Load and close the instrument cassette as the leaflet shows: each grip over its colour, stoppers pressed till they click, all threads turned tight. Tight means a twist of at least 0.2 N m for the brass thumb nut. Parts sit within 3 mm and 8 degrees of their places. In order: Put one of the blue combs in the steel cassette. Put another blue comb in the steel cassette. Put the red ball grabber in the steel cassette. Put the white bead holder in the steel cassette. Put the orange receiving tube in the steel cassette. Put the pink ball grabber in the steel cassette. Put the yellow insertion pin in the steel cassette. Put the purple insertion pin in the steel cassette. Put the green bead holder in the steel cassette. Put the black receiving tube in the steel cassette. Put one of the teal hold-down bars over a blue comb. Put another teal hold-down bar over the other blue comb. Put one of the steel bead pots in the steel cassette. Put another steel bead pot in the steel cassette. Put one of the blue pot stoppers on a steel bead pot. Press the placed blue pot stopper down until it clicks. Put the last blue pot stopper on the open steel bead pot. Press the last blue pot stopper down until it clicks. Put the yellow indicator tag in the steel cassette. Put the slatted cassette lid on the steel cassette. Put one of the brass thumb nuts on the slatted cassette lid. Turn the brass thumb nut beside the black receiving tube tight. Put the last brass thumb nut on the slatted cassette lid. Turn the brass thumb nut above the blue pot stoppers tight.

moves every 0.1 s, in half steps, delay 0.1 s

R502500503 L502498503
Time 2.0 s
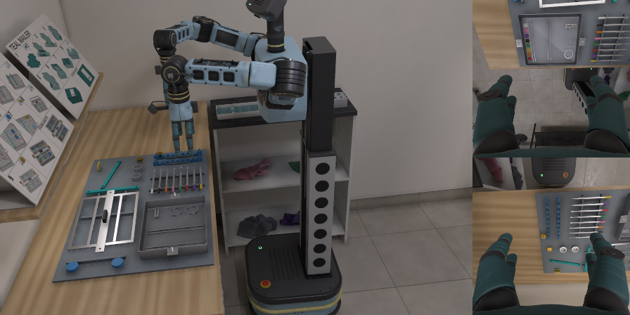C531 R428671655500600500506500400111t519434631i519566631m481566631r481434631e455628725 L452660542500600501494499600112t519566631i519434631m481434631r481566631e528614537

R502502503 L502502503
R502514503e499514498 L502512503e497514499
R501528502e499530498 L504528502e497530499
R503546501e499546498 L504546502e497546499
R503560501e499558498 L501560502e499554498
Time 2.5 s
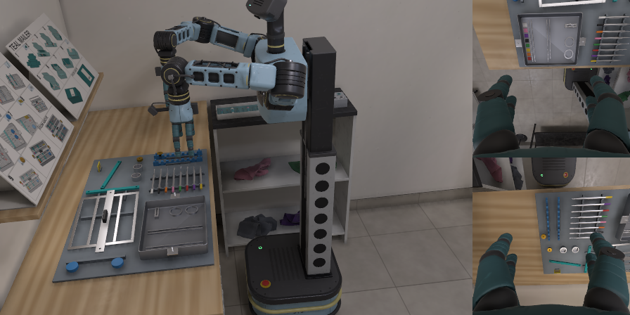C531 R428674655500600500506500400111t519434631i519566631m481566631r481434631e455632725 L452663542500600501494499600112t519566631i519434631m481434631r481566631e528617536

R502564503e498560501 L501564502e499558498
R502562503e498560501 L502560503e497558499
R502556503e500558500 L504556502e498556501
R502554503e499558498 L504554502e498556501
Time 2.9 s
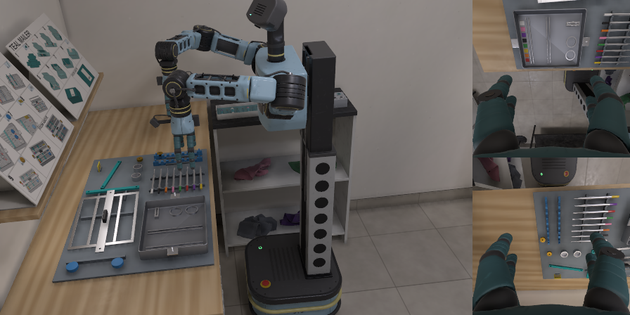C531 R428684655500600500506500400111t519434631i519566631m481566631r481434631e455641726 L452673542500600501494499600112t519566631i519434631m481434631r481566631e528627536

R502554503e499558498 L504552502e498556501
R501556502e499558498 L502556503e497556499
R501554502e499556498 L501554502e497556499
R503554501e499554498 L501554502e497554499
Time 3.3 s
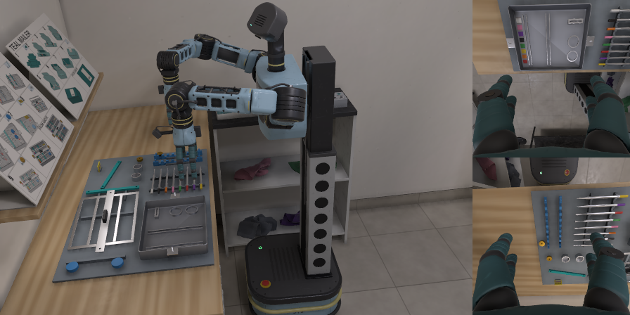C531 R428693655500600500506500400111t519434631i519566631m481566631r481434631e455650726 L452682543500600501494499600112t519566631i519434631m481434631r481566631e528636536

R504550502e499552498 L501550502e498552501
R504552502e500554500 L504550502e498552501
R502546503e501552497 L504544502e497550502
R502536503e501546497 L504534502e498544504
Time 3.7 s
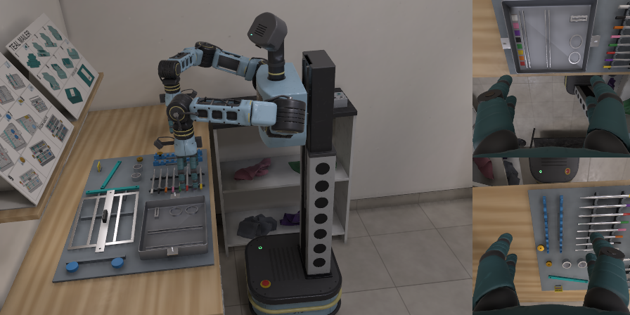C531 R428700655500600500506500400111t519434631i519566631m481566631r481434631e455656726 L452690542500600501494499600112t519566631i519434631m481434631r481566631e528642536

L502520503e498528504
hold
hold
hold
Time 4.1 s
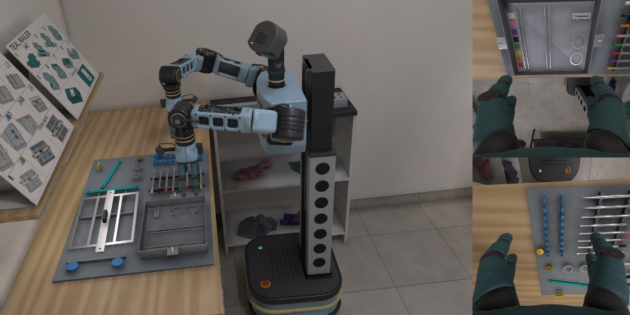C531 R428705655500600500506500400111t519434631i519566631m481566631r481434631e455662725 L452694542500600501494499600112t519566631i519434631m481434631r481566631e528648537

hold
R501502502 B500502503
B500509513
B499519526
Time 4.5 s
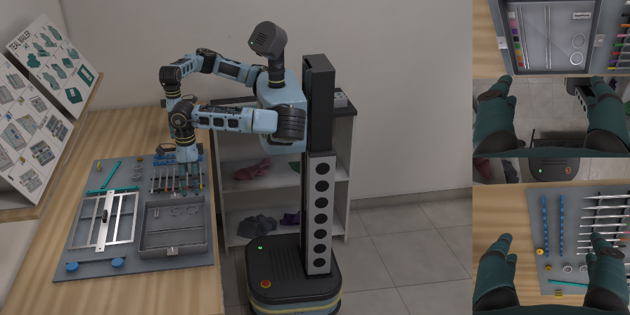C531 R428705653500600500508500400111t519434631i519566631m481566631r481434631e454662723 L453694541500600500493500600112t519566631i519434631m481434631r481566631e530648535

B498528538
B498536549
B497543560
B496549568
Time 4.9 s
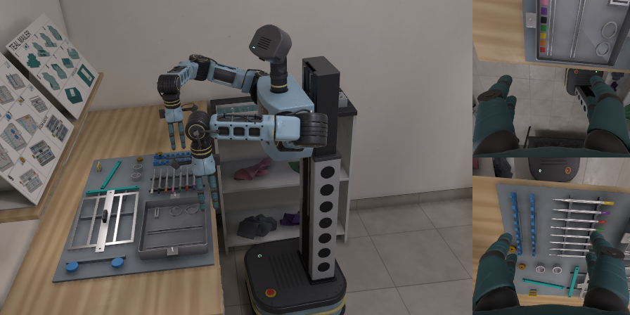C531 R431705623500600500521500402111t519434631i519566631m481566631r481434631e448662696 L472694515500600501479500598112t519566631i519434631m481434631r481566631e549648521

B495553573
B495555577
B495556579
B495556578
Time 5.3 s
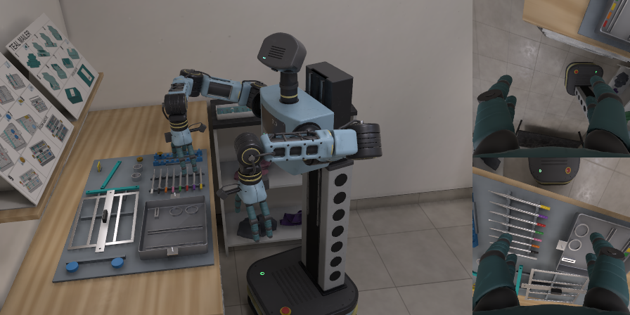C531 R446705576500600500542500409111t519434631i519566631m481566631r481434631e445662652 L509694481500600501458499591112t519566631i519434631m481434631r481566631e583648504

B495554575
B495550570
B496545563
B497538554
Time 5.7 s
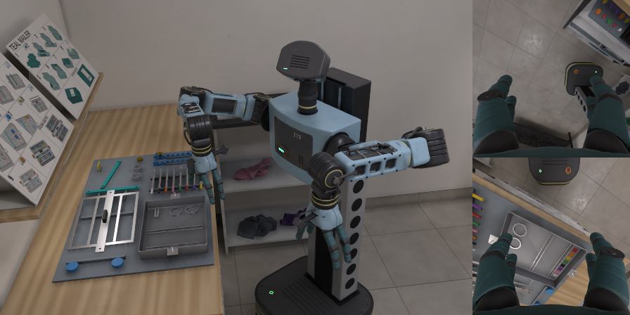C531 R469705537500600501560501420111t519434631i519566631m481566631r481434631e452662612 L550694457499600501440499580112t519566631i519434631m481434631r481566631e617648495

B499530543
B499522531
L496496505 B500513518
hold
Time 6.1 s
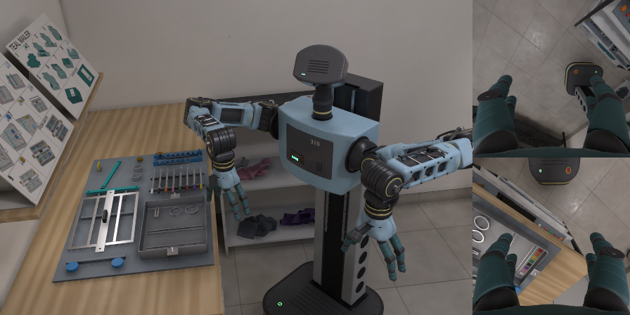C531 R481705522500600501567501426111t519434631i519566631m481566631r481434631e457662596 L570694449499600501433499574112t519566631i519434631m481434631r481566631e632648493

hold
hold
hold
hold
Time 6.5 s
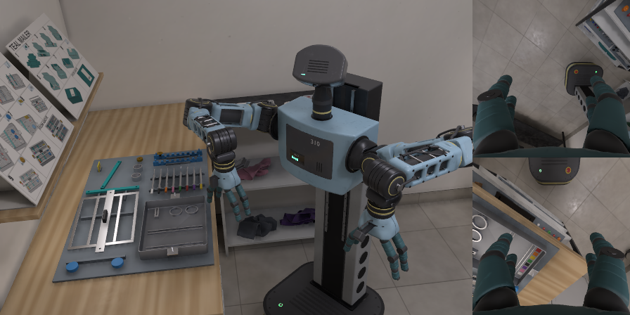C531 R481705522500600500568500426111t519434631i519566631m481566631r481434631e458662593 L570694450500600501432500574112t519566631i519434631m481434631r481566631e633648493

hold
hold
hold
hold
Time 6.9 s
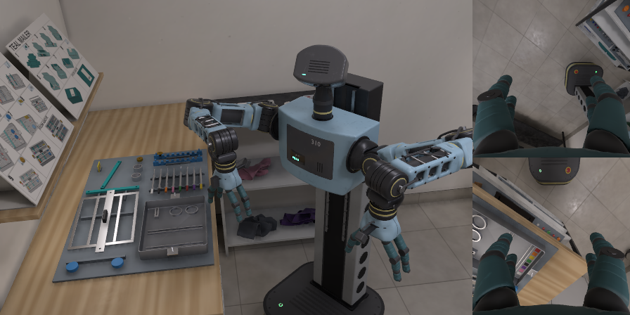C531 R481705521500600500568500426111t519434631i519566631m481566631r481434631e458662593 L571694449500600501432499574112t519566631i519434631m481434631r481566631e633648493

hold
hold
R496502515500502500500t500509500i500491500m500491500r500509500 L510506510
R487504531500504500500t500512500i500488500m500488500r500512500 L521516520
R479508554500508500500t500511500i500489500m500489500r500511500 L544534535
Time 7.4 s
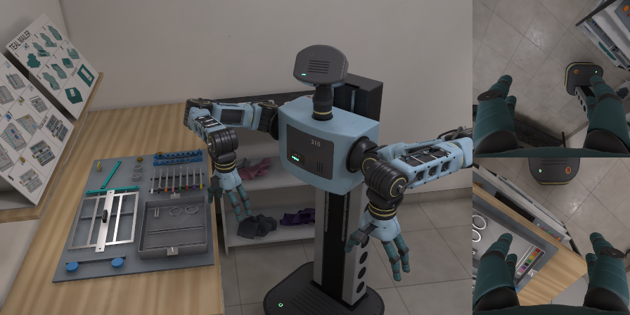C531 R481705521500600500568500426111t519436631i519564631m481564631r481436631e458662593 L571694449500600501432499574112t519566631i519434631m481434631r481566631e634648493

R473510573500510500500t500511499i500490499m500490499r500510499 L563552549e566538539
R467514589500512500500t500511500i500489500m500489500r500511500 L579566562e573526566
R462516599500514500500t500511500i500489500m500489500r500511500 L587574569
R458520607500516500500t500512500i500488500m500488500r500512500 L589576572
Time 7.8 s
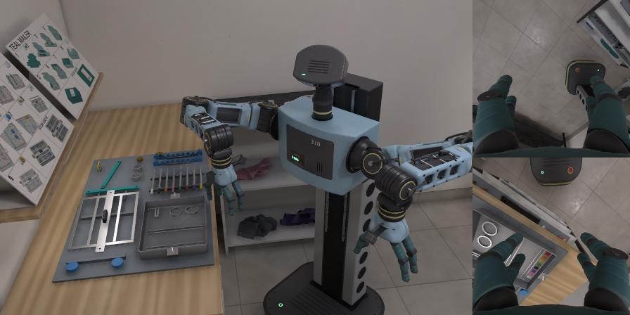C531 R477707533500600500563500423078t519454631i519548631m481548631r481452631e452664607 L581703456499600500432499574112t519566631i519434631m481434631r481566631e646653502

R454520612500516500500t500512500i500489500m500489500r500511500e478518612 L587574569
R452520614502516499500t500512500i500489500m500489500r500511500 L570560556
R453520615502516499500t500512500i500489500m500489500r500511500 L551544542
R455520614502518499500t500512500i500488500m500488500r500512500 L530524526
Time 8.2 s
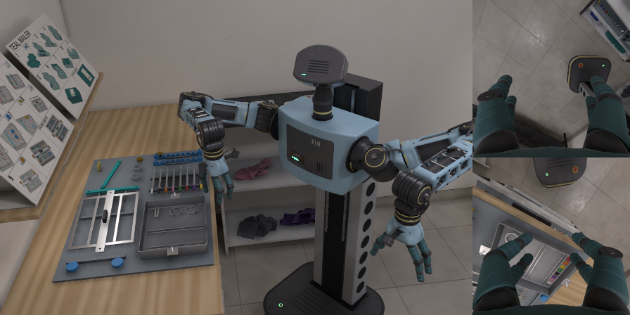C531 R469710550500600499556499417051t519468631i519535631m481535631r481465631e448668626 L594714466499600500432499574112t519566631i519434631m481434631r481566631e653653517

R455522614503518501500t500512500i500488500m500488500r500512500
R453522615503518501500t500506500i500488500m500488500r500512500
R453520615503516501500t500504500i500494500m500494500r500506500
R453520615502516499500
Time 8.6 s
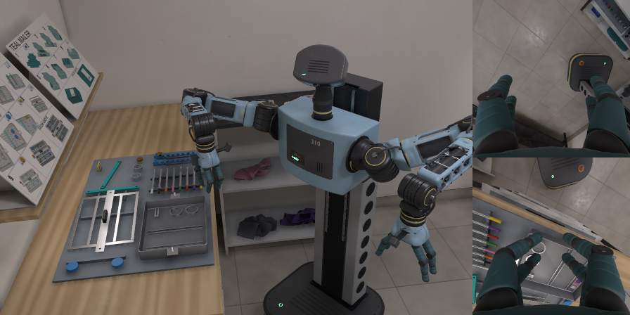C531 R462714568500600499548499412025t519480631i519522632m481522632r481478632e451674645 L596716468499600500432499574112t519566631i519434631m481434631r481566631e653652519

R455520614500516500500t500506498i500493497m500493497r500507497
R455520614501518502500t500501499i500498499m500498499r500502499
R453520615503518501500t500499500i500498500m500498500r500502500
R453520615503518501500t500498501
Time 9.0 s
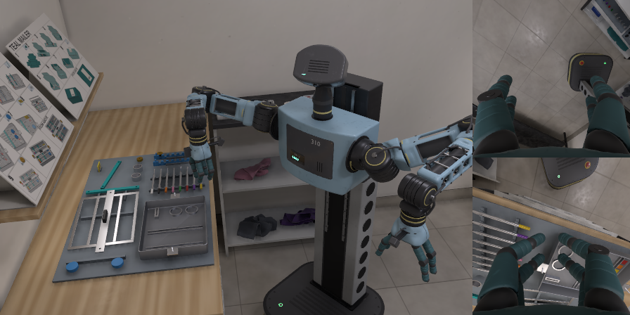C531 R456717583500600499541499409017t519484630i519518630m481518630r481482630e456678659 L596716468500600501432499574112t519566631i519434631m481434631r481566631e653652519

R453520615503516501500
R455520617501516502500
R455520617501516502500e577534568 Le499500498
R455520614501518502500
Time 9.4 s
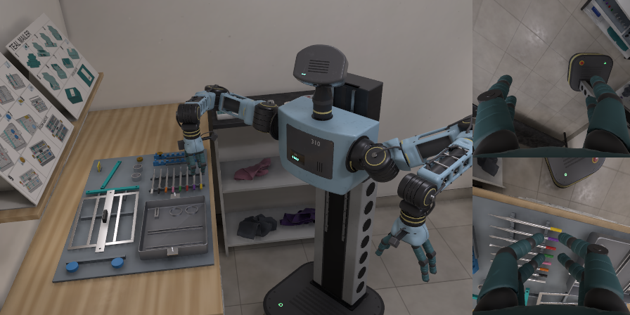C531 R447720604500600499531499405019t519482631i519518631m481518631r481482631e471685676 L596716468500600501432499574112t519566631i519434631m481434631r481566631e653652519

R455520614502518499500
R455522614502518499500
R453522615502516499500
R455522614501516502500
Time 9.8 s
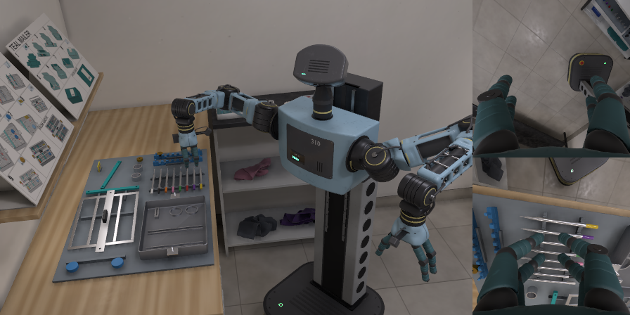C531 R440724621501600499522499402019t519482631i519518631m481518631r481482631e482689684 L596716469500600501432499574112t519566631i519434631m481434631r481566631e653652519

R456522611501516502500
R458522605501516502500
R461522595503514501500
R469522575503512501500
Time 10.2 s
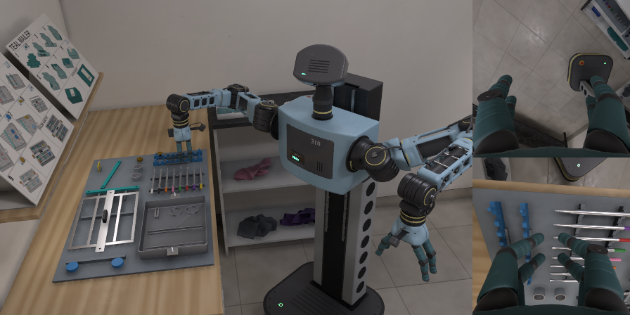C531 R433727638501600498514498401019t519482631i519518631m481518631r481482631e490690687 L596716469500600500432499574112t519566631i519434631m481434631r481566631e653652519

R477520555
R487514534
R494506516501502502500
hold
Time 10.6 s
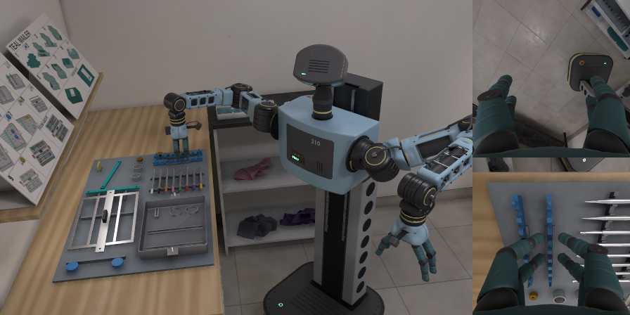C531 R430730647501600499510499400019t519482631i519518631m481518631r481482631e492690688 L596716469500600500432500574112t519566631i519434631m481434631r481566631e653652519

hold
hold
R500508500
R499514498
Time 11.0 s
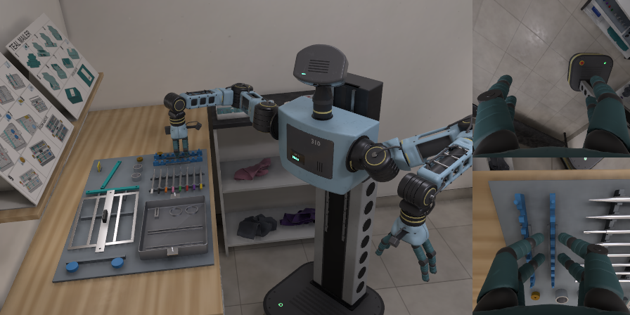C531 R429730647500600499509499400019t519482631i519518631m481518631r481482631e492690688 L596716469500600500432500574112t519566631i519434631m481434631r481566631e653652519

R501522497
R501524497
R501524497
R500522500
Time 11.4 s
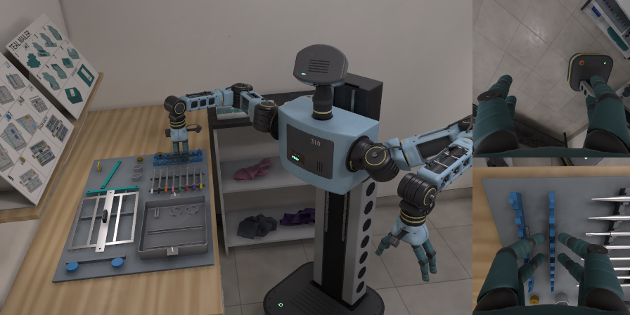C531 R429734647500600499509499400019t519482631i519518631m481518631r481482631e493690688 L596716469500600500432500574112t519566631i519434631m481434631r481566631e653652519

R500514500
hold
hold
Rt500505500i500495500m500495500r500505500
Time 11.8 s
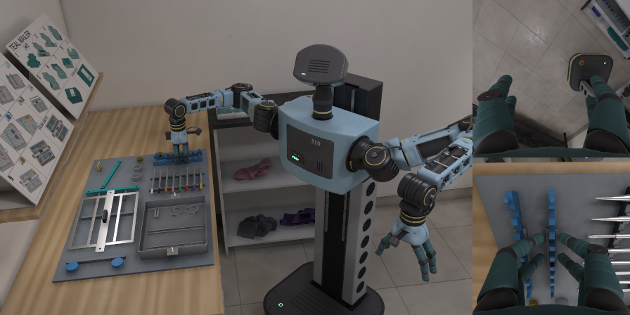C531 R429736647500600499509499400019t519482631i519518631m481518631r481482631e493690688 L596716469500600500432500574112t519566631i519434631m481434631r481566631e653652519

hold
Rt500505500i500495500m500495500r500505500
Rt500505500i500495500m500495500r500505500
Rt500505500i500495500m500495500r500505500
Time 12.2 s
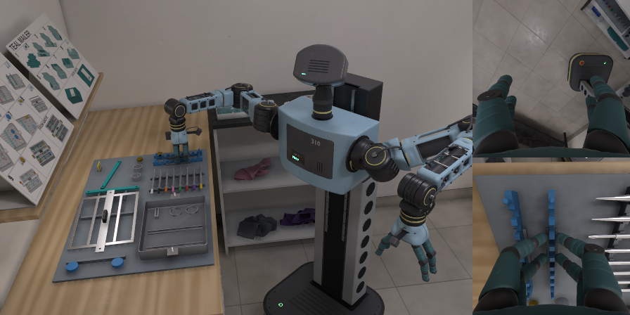C531 R429736647500600499509499400008t519488631i519513631m481513631r481488631e493690688 L596716469500600500432500574112t519566631i519434631m481434631r481566631e653652519

Rt500505500i500495500m500495500r500505500
Rt500500499i500500499m500499500r500505500
Rt500507496i500489495m500489495r500510495
Rt500514493i500479489m500479489r500520489
Rt500519490i500471483m500471482r500527483
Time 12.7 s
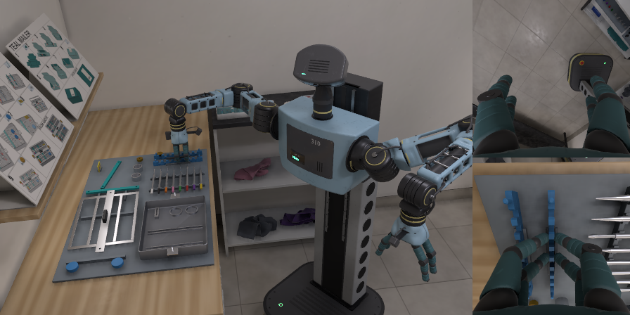C531 R429736647500600499509499400003t519491630i519511631m481511631r481491631e493690688 L596716469500600500432500574112t519566631i519434631m481434631r481566631e653652519

Rt500518491m500472483r500526484
R502486499i500473484
R502472496
R504448481
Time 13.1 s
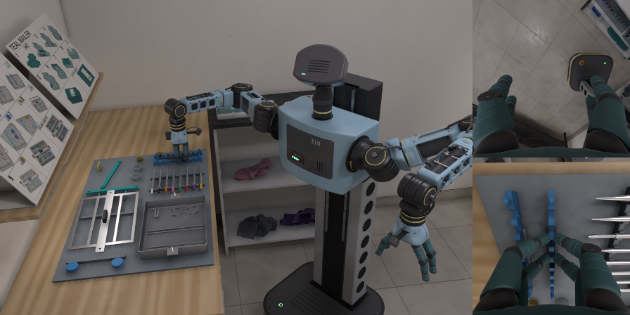C531 R429735647500600499509499400001t519492630i519510631m481510631r481492631e493690688 L596716469500600500432500574112t519566631i519434631m481434631r481566631e653652519

R505432458
R508434424
R511444393
R513462374
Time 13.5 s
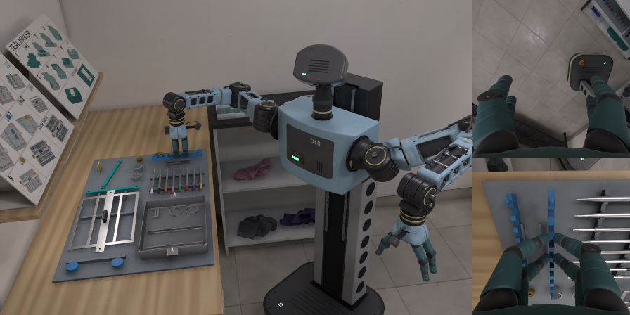C531 R430726639500600499509499400001t519492630i519510631m481510631r481492631e486688686 L596716469500600500432500574112t519566631i519434631m481434631r481566631e653652519

R515476363500500500500
R515486360
R516490358
R516492358498500501500
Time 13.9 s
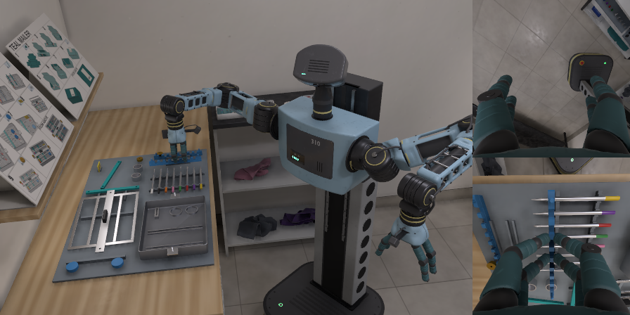C531 R431722621500600500509500400001t519492630i519510631m481510631r481492631e476685680 L596716469500600500432500574112t519566631i519434631m481434631r481566631e653652519

R516492355
R516492355
R516492355498500501500e426474398
R516492358
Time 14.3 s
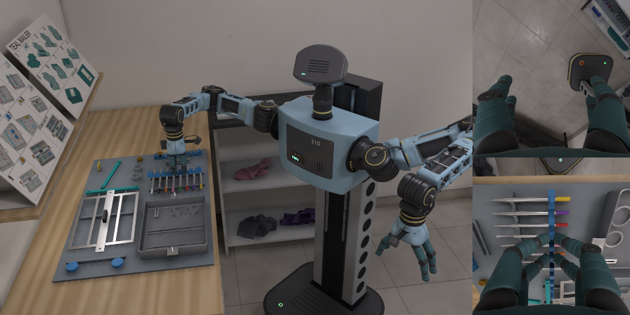C531 R434720595499600500509500400001t519492630i519510631m481510631r481492631e459681663 L596716468500600500432500574112t519566631i519434631m481434631r481566631e653652519

R516490358
R516490358
R516492358
R516492358
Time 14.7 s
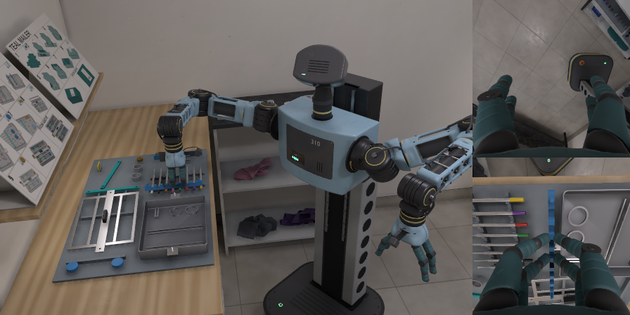C531 R436719572499600501509501400001t519492630i519510631m481510631r481492631e450677643 L596716468500600500432500574112t519566631i519434631m481434631r481566631e653652519

R516492358497500502500
R516492358
R516492358
R516496358t500516492e512484360
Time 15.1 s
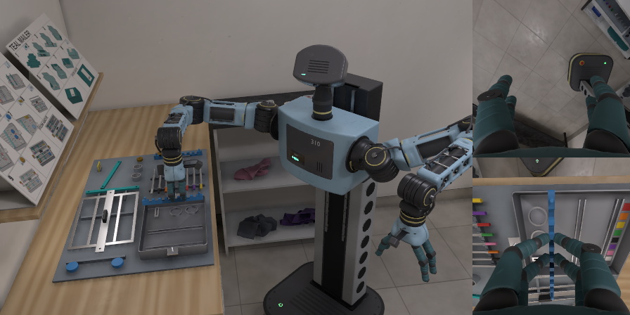C531 R438718553499600501509501400001t519492630i519510631m481510631r481492631e447675627 L596716468500600500432500574112t519566631i519434631m481434631r481566631e653652519

R514502359
R512518367498500504500
R511534383
R508544417
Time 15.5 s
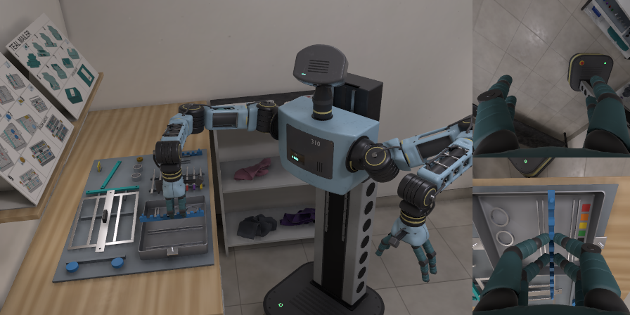C531 R441719527499600501509501400002t519492630i519510631m481510631r481492631e451674600 L596716468500600500432500574112t519566631i519434631m481434631r481566631e654652519

R503546452
R501532480
hold
hold
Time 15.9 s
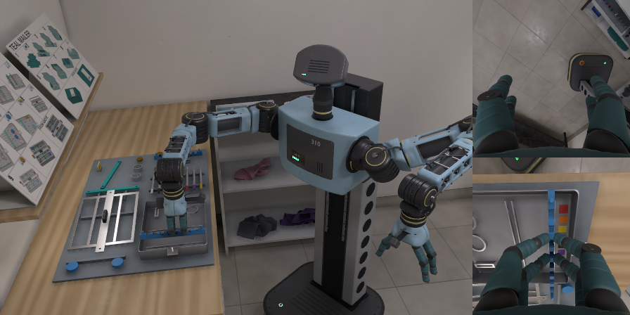C531 R441725519498600500509501400002t519492630i519510631m481510631r481492631e454676594 L596716468500600501432499574112t519566631i519434631m481434631r481566631e654652519

hold
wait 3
R498498504
R499498506
hold
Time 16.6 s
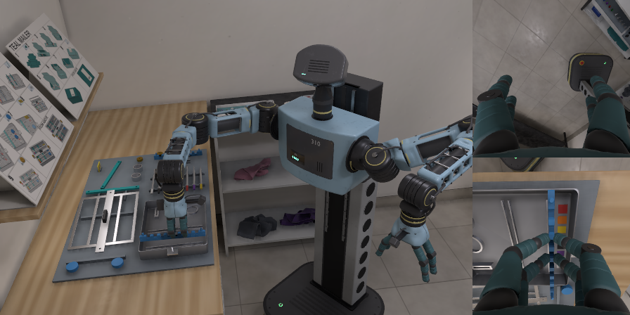C531 R441726519497600500509500400002t519492630i519510631m481510631r481492631e453676595 L596716468500600501432499574112t519566631i519434631m481434631r481566631e654652519

hold
hold
R501504504
R501508504
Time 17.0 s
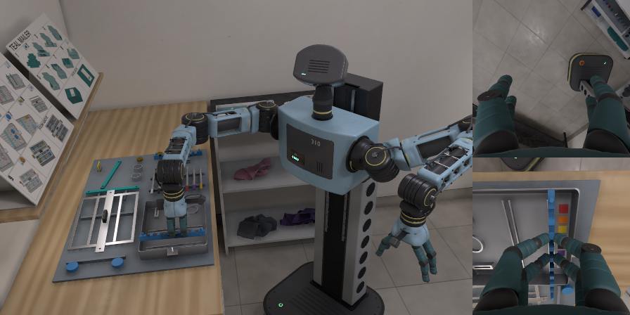C531 R441726519497600500509500400002t519492630i519510631m481510631r481492631e453676595 L596716468500600501432499574112t519566631i519434631m481434631r481566631e654652519

R501516504
R499520503
R499524503
R499526503
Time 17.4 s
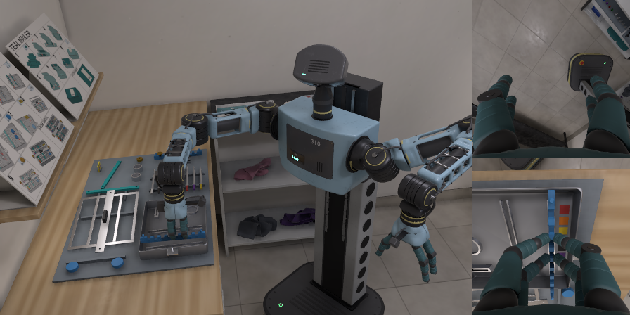C531 R441729519497600500509500400002t519492630i519510631m481510631r481492631e453678595 L596716468500600501432499574112t519566631i519434631m481434631r481566631e654652519

R501520504
hold
hold
hold
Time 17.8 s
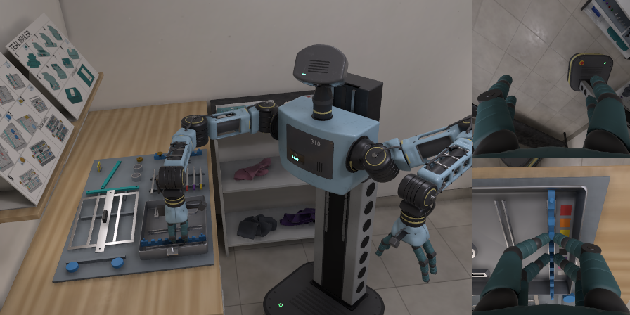C531 R441731519497600500509500400002t519492630i519510631m481510631r481492631e453679595 L596716468500600501432499574112t519566631i519434631m481434631r481566631e654652519

R501500502
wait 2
R499502503
R499504503
R499508503
R499508503
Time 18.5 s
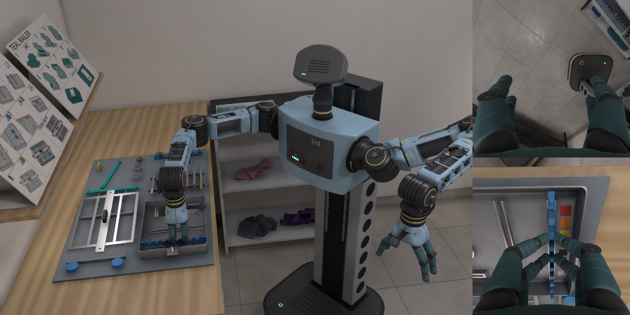C531 R441732519497600500509500400002t519492630i519510631m481510631r481492631e453679595 L596716468500600501432499574112t519566631i519434631m481434631r481566631e654652519

R501508502
R501506502
R502506503
Rt500515493i500472483m500472483r500526483
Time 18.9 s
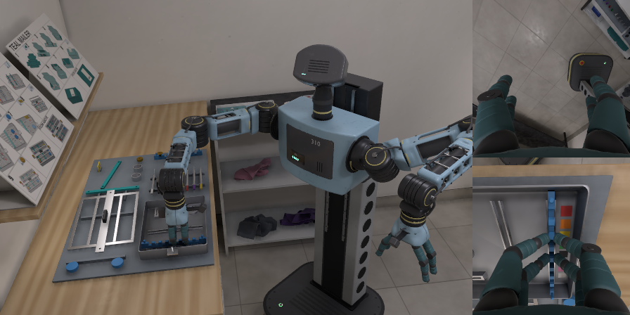C531 R441733519497600500509500400002t519492630i519510631m481510631r481492631e453680595 L596716468500600501432499574112t519566631i519434631m481434631r481566631e654652519

hold
R499500503
hold
hold
R499502503
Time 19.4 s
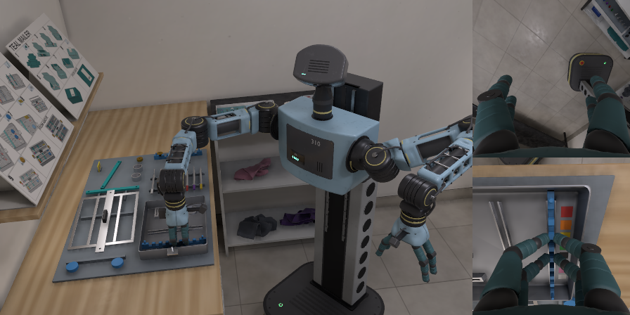C531 R441734519497600500509500400002t519491630i519509631m481510631r481492630e453680595 L596716468500600501432499574112t519566631i519434631m481434631r481566631e654652519

R499504503501500497500
R498506501
R498506501499500496500
hold
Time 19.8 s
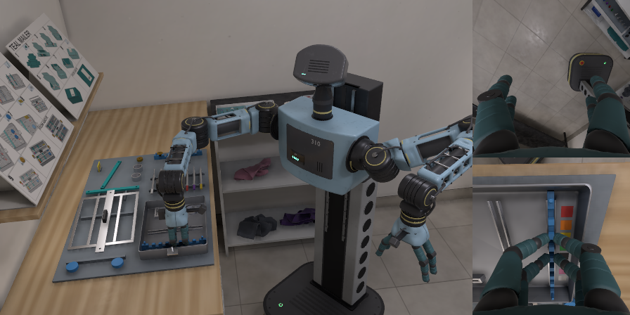C531 R441735519499600500509500400002t519491630i519509631m481510631r481492630e453681595 L596716468500600501432499574112t519566631i519434631m481434631r481566631e654652519

hold
hold
R501494504
R501488504498500501500e499486503
R501482504497500502500e498486504
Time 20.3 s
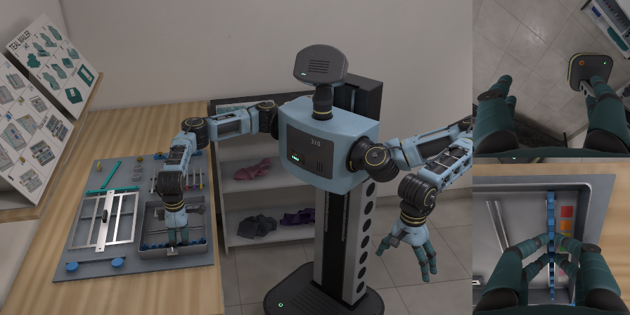C531 R441735519500600500509500400002t519491630i519509631m481510631r481492630e453681595 L596716468500600501432499574112t519566631i519434631m481434631r481566631e654652519

R501480504
hold
hold
hold
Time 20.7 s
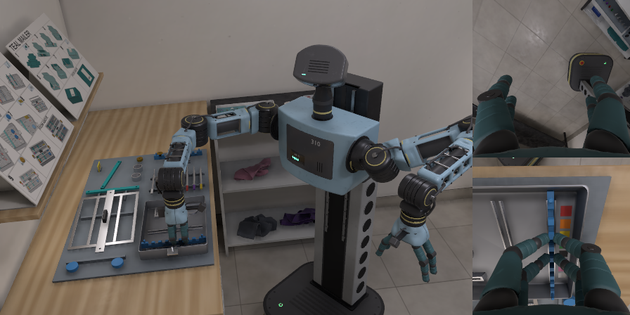C531 R441733519499600499509499400002t519491630i519509631m481510631r481492630e453679596 L596716468500600501432499574112t519566631i519434631m481434631r481566631e654652519

hold
R501500502
R501504502498502501500
R501506502
R499506503
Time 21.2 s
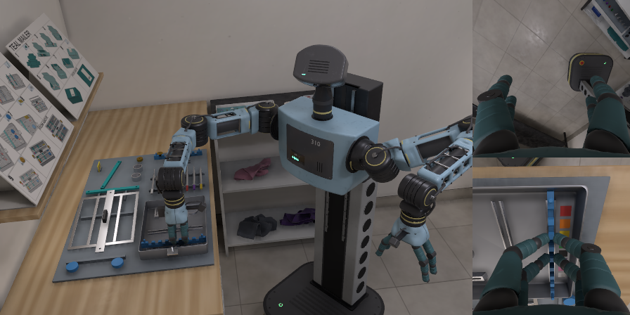C531 R441733519498600498508498400002t519491630i519509631m481510631r481492630e452679596 L596716468500600501432499574112t519566631i519434631m481434631r481566631e654652519

R501506504
hold
R501504504
hold
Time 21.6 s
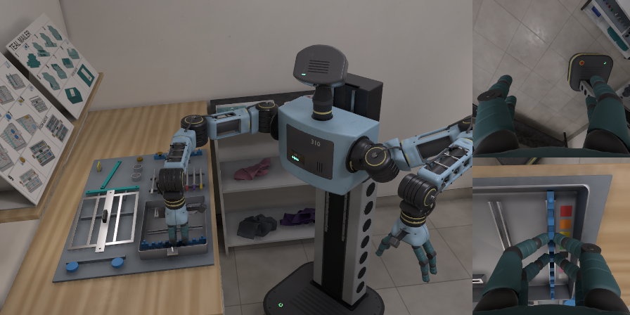C531 R441734519498600498508498400002t519491630i519509631m481510631r481492630e452680596 L596716468500600501432499574112t519566631i519434631m481434631r481566631e654652519

hold
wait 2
R501502502
R501504502501500497500
hold
